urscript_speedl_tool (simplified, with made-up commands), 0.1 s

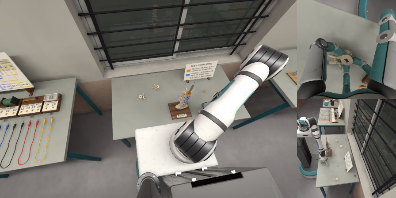R 473 959 394, 0 100 0, -88 0 48, 32, tips 0 -25 132, 106 -35 135, 14 19 132, -14 19 132, -104 -34 137. Base. Camera 982, 0 88 48, 100 0 0

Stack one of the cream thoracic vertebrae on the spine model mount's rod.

speedl(in_tool([0.004, 0.038, -0.223, 0.00, 0.00, -0.17]), a=5)
rq_move(228)
set_thumb([0.000, 0.000, 0.000])
set_index([-0.017, 0.005, 0.008])
set_middle([0.000, 0.000, 0.000])
set_ring([0.000, 0.000, 0.000])
set_little([0.012, 0.006, 0.007])
set_base([0.000, 0.000, 0.00])
